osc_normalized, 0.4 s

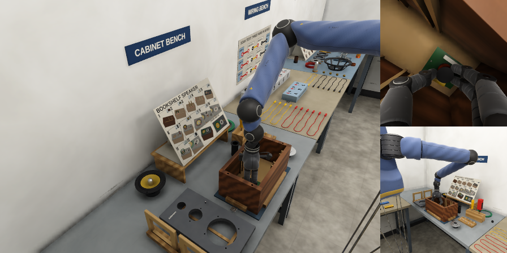R 581 -144 73, 1 1 -100, -35 94 0, 29, tips 0 -25 176, 15 26 178, -15 26 178. Base. Camera 437 629 890, 40 -73 -56, -90 -44 -6

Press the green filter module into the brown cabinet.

[0.001, -0.006, -0.027, 0.000, 0.000, 0.000, 0.82, 0.000, 0.000, 0.000, 0.000, 0.000, 0.000, 0.000, 0.000, 0.000, 0.000, 0.000, 0.000]
